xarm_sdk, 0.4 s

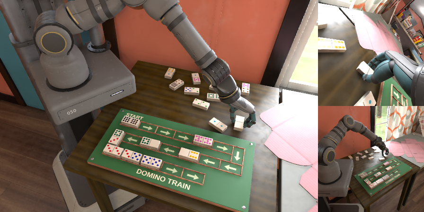R 457 417 17, 0 0 -100, 79 61 0, 24, tips 13 21 104, 18 57 105, 3 58 105. Base. Camera 768 -93 637, -60 37 -71, 54 84 -2
arm.set_servo_cartesian([456.9, 416.6, 17.0, -179.9, 0.2, 127.4])
arm.set_gripper_position(250)
arm.move_thumb(12.7, 21.1, 104.3)
arm.move_index(17.6, 57.0, 105.3)
arm.move_middle(3.3, 57.8, 105.3)
base.move(0.0, 0.0, 0.0)

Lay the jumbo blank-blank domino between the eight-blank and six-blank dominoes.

arm.set_servo_cartesian([455.5, 401.6, 55.8, -179.8, -0.2, 133.0])
arm.set_gripper_position(92)
arm.move_thumb(13.7, 35.1, 101.3)
arm.move_index(17.6, 47.0, 103.3)
arm.move_middle(3.3, 53.8, 104.3)
base.move(0.0, -0.1, 0.0)
